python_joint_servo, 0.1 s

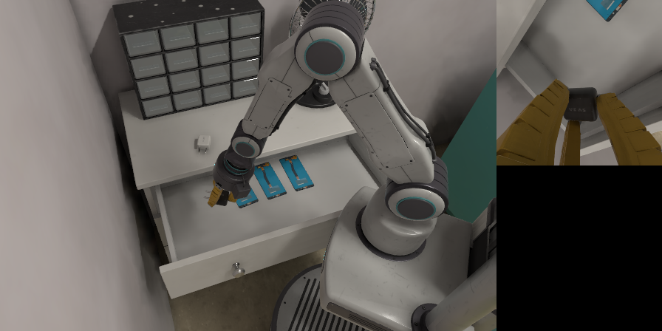R joints -8 33 128 1 -100, 462 58 199, 31 4 -95, -90 -30 -31, 38. Torso joints 505. Camera 168 519 959, 28 -58 -76, -90 -43 1
arm.servo_j([-0.142, 0.571, 2.237, 0.016, -1.742])
arm.gripper.move(0.038)
torso.move(0.505)

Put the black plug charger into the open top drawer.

arm.servo_j([-0.161, 0.741, 2.196, -0.106, -1.750])
arm.gripper.move(0.024)
